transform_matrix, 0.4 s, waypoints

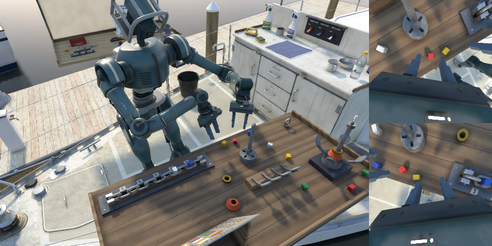R 511 44 114, 40 9 -91, 25 -97 1, 46. L 554 173 115, 21 -32 -92, -85 -53 0, 46. Base. Camera 1070 -621 913, -58 50 -64, 67 74 -3
right matrix: 0.881 0.253 0.400 0.511 0.235 -0.967 0.094 0.044 0.411 0.011 -0.911 0.114; gripper: 0.046
left matrix: 0.491 -0.846 0.208 0.554 -0.782 -0.533 -0.324 0.173 0.385 -0.003 -0.923 0.115; gripper: 0.046
base: 0.000 0.000 0.000

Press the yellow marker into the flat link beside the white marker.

right matrix: 0.901 0.112 0.419 0.524 0.105 -0.994 0.039 0.105 0.420 0.009 -0.907 0.068
left matrix: 0.724 -0.608 0.325 0.566 -0.554 -0.794 -0.249 0.265 0.410 0.000 -0.912 0.119
